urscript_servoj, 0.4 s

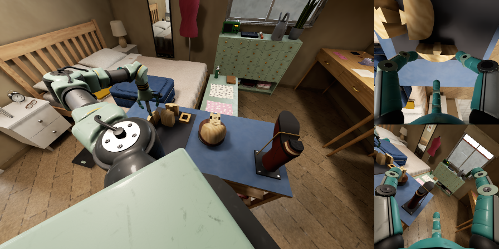R joints 37 58 -12 125 -85 52 -127, 462 -169 489, 43 90 -7, 90 -43 6, 142, tips 0 -82 147, 71 41 147, -71 41 147. L joints 93 112 -106 93 -120 91 -153, 181 687 167, 1 2 -100, -29 -96 -2, 85, tips 0 51 147, 44 -25 147, -43 -25 146. Torso joints 437. Base. Head 58 49. Camera 64 68 689, 35 55 -76, 85 -53 0
servoj([0.6416, 1.0099, -0.2038, 2.1817, -1.4828, 0.9129, -2.2244]) # right
rq_move(0) # right
set_thumb([0.000, -0.082, 0.147]) # right
set_index([0.071, 0.041, 0.147]) # right
set_middle([-0.071, 0.041, 0.147]) # right
servoj([1.6305, 1.9581, -1.8518, 1.6218, -2.0867, 1.5826, -2.6645]) # left
rq_move(102) # left
set_thumb([0.000, 0.051, 0.147]) # left
set_index([0.044, -0.025, 0.147]) # left
set_middle([-0.043, -0.025, 0.146]) # left
set_torso([0.437])
set_base([0.000, 0.000, 0.0000])
set_head([1.0079, 0.8541])

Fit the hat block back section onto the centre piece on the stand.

servoj([0.6412, 1.0105, -0.2029, 2.1830, -1.4826, 0.9128, -2.2236]) # right
servoj([1.6350, 1.9348, -1.9314, 1.5487, -2.0241, 1.5057, -2.7324]) # left
rq_move(101) # left
set_middle([-0.044, -0.026, 0.146]) # left
set_base([0.000, 0.000, -0.0002])
